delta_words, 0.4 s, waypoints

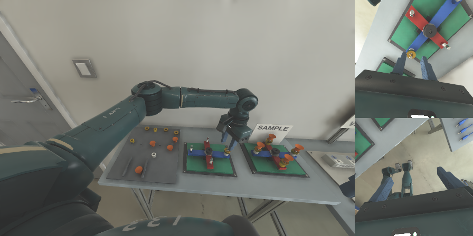R 380 243 70, 0 100 0, 91 0 -42, 110. L 213 392 334, 0 100 0, -36 0 93, 36. Base. Camera 501, 0 61 80, 100 0 0

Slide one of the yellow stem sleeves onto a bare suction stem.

R right 0 L left 147 up 15 away 33 ccw 22 B500500500
